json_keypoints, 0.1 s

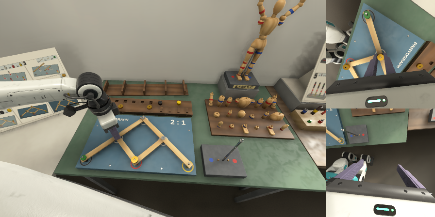R 280 -342 300, 0 0 -100, 0 -100 0, 128. L 364 292 61, 0 0 -100, 66 75 0, 23. Base. Head 16 50. Camera 144 21 565, 62 18 -76, 28 -96 0
{"right": {"points": [279.9, -342.1, 419.8, 279.9, -268.1, 299.8, 279.9, -416.1, 299.8]}, "left": {"points": [364.4, 292.0, 181.1, 378.6, 308.1, 61.0, 350.0, 275.3, 61.1]}, "base": [0.0, 0.0, 0.000], "head": [0.281, 0.868]}

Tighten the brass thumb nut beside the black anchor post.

{"right": {"points": [280.1, -342.0, 419.6, 280.1, -268.0, 299.6, 280.1, -416.0, 299.6]}, "left": {"points": [364.6, 291.2, 181.1, 382.8, 312.4, 61.1, 345.9, 271.0, 61.0]}, "base": [0.2, 0.0, 0.000]}
